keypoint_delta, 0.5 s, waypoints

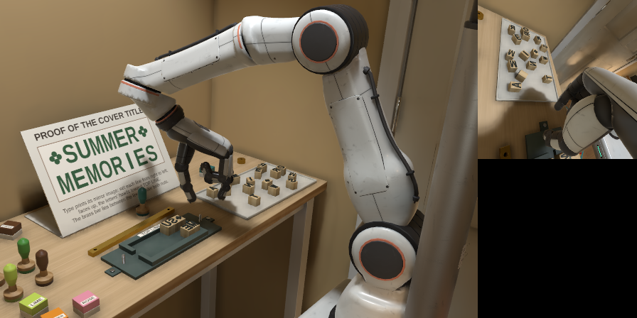R -50 503 1036, 4 100 -7, 97 -2 26, 28, tips 21 32 176, 22 101 178, 9 62 106, -14 57 94, -30 56 84. Base. Camera 571, 2 37 93, 100 -5 0

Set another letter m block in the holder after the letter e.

R567499570542501480493499542t500500500i499499500m500500500r500500499l500500500 B500500500
